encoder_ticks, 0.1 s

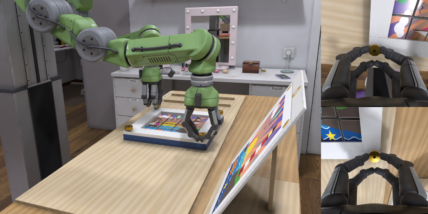R joints -3 41 7 47 141 117 143, 647 -163 58, 0 0 -100, 100 3 0, 20, tips 18 -18 146, 18 18 146, -18 6 142, -18 -7 142. L joints -18 -38 71 71 133 130 -115, 389 98 58, 0 0 -100, 7 -100 0, 20, tips 18 18 146, 18 -18 146, -18 -6 142, -18 6 142. Torso joints 802. Base. Camera 851 -983 400, -35 89 -29, 93 36 -3
2008,2511,2132,2588,3648,3383,3670,20,18,-18,146,18,18,146,-18,6,142,-18,-7,142,1842,1613,2856,2851,3563,3522,741,20,18,18,146,18,-18,146,-18,-6,142,-18,6,142,802,0,0,2048

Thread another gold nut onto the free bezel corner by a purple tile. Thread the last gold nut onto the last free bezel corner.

2007,2497,2130,2617,3638,3402,3872,5,19,-7,142,18,3,141,-18,5,141,-18,-6,141,1854,1594,2885,2828,3578,3500,539,5,18,7,142,18,-1,140,-18,-1,141,-18,1,140,802,0,0,2048
